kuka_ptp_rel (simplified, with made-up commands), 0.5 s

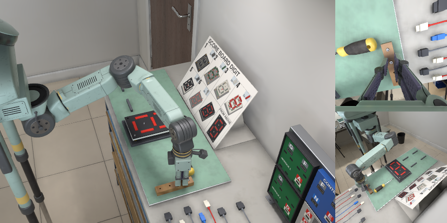R joints -8 108 93 90 72 87 -66, 660 -339 56, 0 0 -100, -26 -97 0, 15. Torso joints 618. Base. Camera 333 -1082 1115, 26 69 -67, 94 -34 0

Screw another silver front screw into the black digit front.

PTP_REL {A1 -0.04, A2 -0.32, A3 0.32, A4 0.23, A5 0.32, A6 -0.38, A7 -0.11}
GRIP(0.0)
